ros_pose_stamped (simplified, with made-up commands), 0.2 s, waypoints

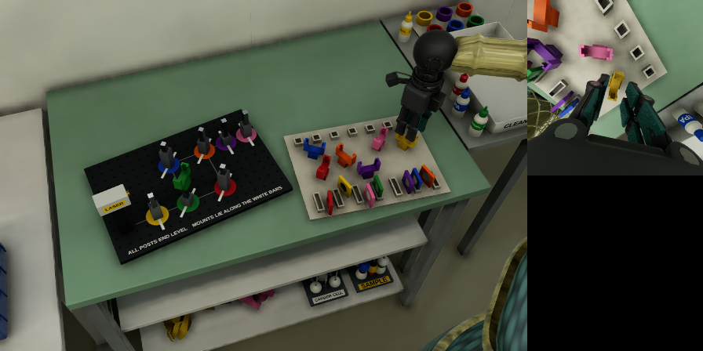R 641 -348 886, 0 0 -100, 31 -95 0, 30. Camera 82 354 1849, 51 -27 -81, -49 -87 -1
pose: {position: {x: 0.6411, y: -0.3476, z: 0.8855}, orientation: {x: 0.987, y: 0.158, z: -0.002, w: 0.000}}
gripper: {position: 0.0303}

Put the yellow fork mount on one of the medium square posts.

pose: {position: {x: 0.6409, y: -0.3489, z: 0.8842}, orientation: {x: 0.988, y: 0.157, z: -0.002, w: 0.000}}
